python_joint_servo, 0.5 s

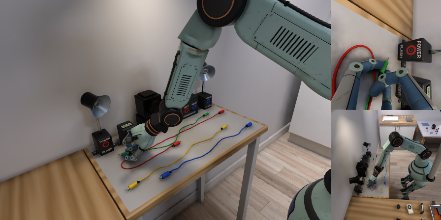R joints -17 46 106 -44 -28 77, 559 275 16, 50 52 -69, 86 -35 36, 20, tips 0 -14 141, -18 -10 95, -15 13 145. Torso joints 279. Base. Camera -33 488 494, 73 -51 -46, -60 -80 -6
arm.servo_j([-0.298, 0.799, 1.853, -0.762, -0.494, 1.349])
arm.gripper.move(0.020)
arm.move_thumb(0.000, -0.014, 0.141)
arm.move_index(-0.018, -0.010, 0.095)
arm.move_middle(-0.015, 0.013, 0.145)
torso.move(0.279)
base.move(0.000, 0.000, 0.000)

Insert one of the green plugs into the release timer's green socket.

arm.servo_j([-0.299, 0.807, 1.848, -0.762, -0.495, 1.349])
arm.gripper.move(0.015)
arm.move_middle(-0.009, -0.001, 0.143)
